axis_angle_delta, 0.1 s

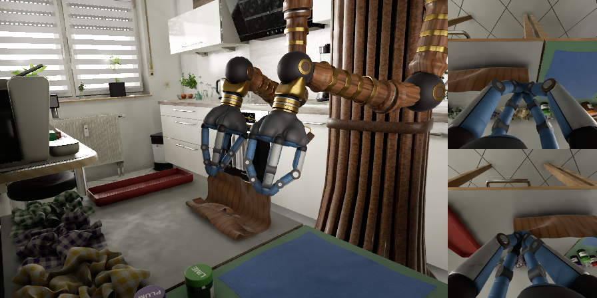R 624 -187 861, 36 -6 -93, 77 58 26, 1, tips 0 -11 182, 10 -1 184, -2 10 184, -12 1 183. L 659 13 854, 35 -6 -93, -53 81 -26, 4, tips 0 12 176, 10 2 175, -1 -11 176, -12 0 176. Base. Camera 1197 411 1100, -70 -68 -22, -69 72 -5

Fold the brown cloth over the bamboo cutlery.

right position: 1.2 -0.2 0.4; rotation: 0.12 0.99 0.02 3.7; gripper: 0.0; thumb: 0.0 2.0 -1.1; index: -2.8 0.1 -1.5; middle: 0.2 -2.9 -1.6; ring: 2.7 -0.1 -1.6
left position: 1.2 -0.2 0.4; rotation: 0.18 0.98 0.01 3.4; gripper: 0.0; thumb: 0.0 -0.7 -0.4; index: -1.1 -0.1 -0.7; middle: 0.1 1.2 -0.7; ring: 1.1 0.1 -0.6
base: 0.0 0.0 0.0
